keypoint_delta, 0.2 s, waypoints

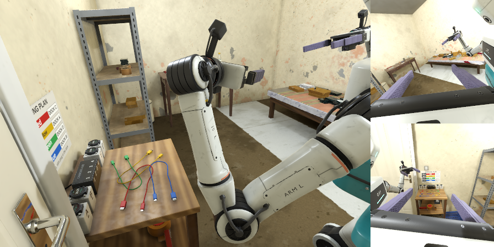R 541 93 868, -96 14 -23, -21 15 97, 128. L 135 105 573, 52 14 84, 83 15 -54, 128. Base. Camera 511, -3 41 91, 100 7 0

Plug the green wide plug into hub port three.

R499500502501500499500500499 L498501502501499499501500499 B544499488
